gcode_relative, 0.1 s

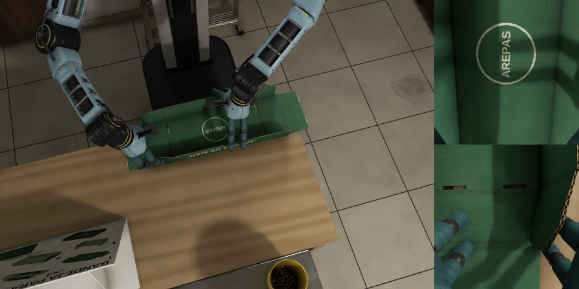R 543 -220 30, 1 41 -91, 100 -3 0, 77, tips 19 -46 131, 19 47 131, -19 46 131, -19 -46 131. L 520 14 48, -1 -25 -97, -100 2 0, 112, tips 18 94 113, 19 -94 113, -19 -96 111, -19 94 113. Base. Camera 997 -146 1165, -34 9 -93, 26 96 0

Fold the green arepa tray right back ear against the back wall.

T1 G91 G1 X-5.9 Y6.8 Z-0.1 A0.0 B0.0 C0.0 S75.0
T2 M100 (middle) 0.0 0.5 1.1
